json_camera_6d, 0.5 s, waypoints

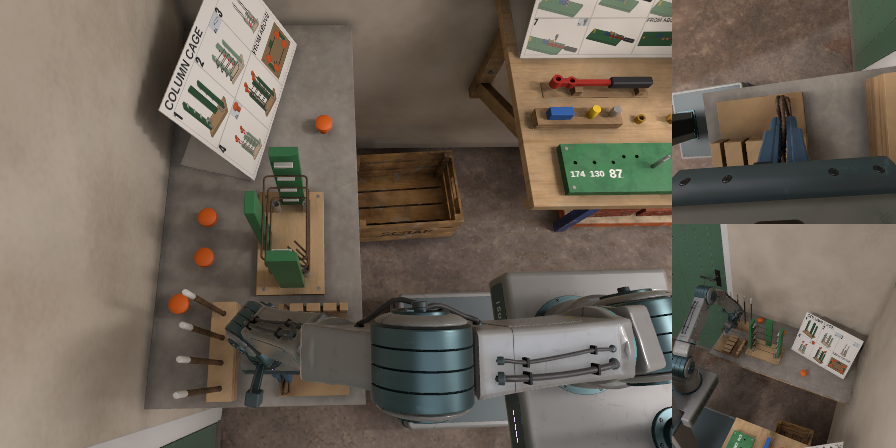R -102 302 892, 14 61 78, -99 4 14, 5. Base. Camera 1028, 2 -31 -95
{"arm": {"position": [-0.102, 0.302, 0.892], "rotation": [-0.057, 0.795, -0.604, -0.989, 0.038, 0.143], "gripper": 0.005}, "base": [0.000, 0.000, 0.000]}

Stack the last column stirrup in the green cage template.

{"arm": {"position": [-0.098, 0.280, 0.834], "rotation": [-0.055, 0.793, -0.607, -0.990, 0.035, 0.136], "gripper": 0.000}, "base": [0.000, 0.000, 0.000]}
